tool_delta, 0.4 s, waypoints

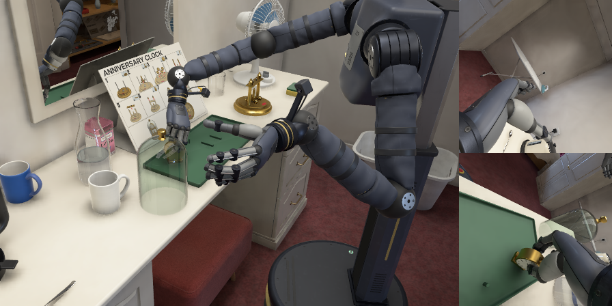R -139 699 1222, -28 95 -12, 39 0 -92, 21, tips 16 29 124, 23 65 125, 6 65 125, -10 40 64, -21 39 57. L -12 372 671, -99 -12 -11, -10 -10 99, 96, tips 15 12 123, 21 -106 124, 4 -106 125, -13 -107 122, -28 -104 102. Camera 762, 3 51 86, 100 -5 0

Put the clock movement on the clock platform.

R495500485500500500485t503532487i498483494m499484493r500500496l500500497 L500500500500500500500
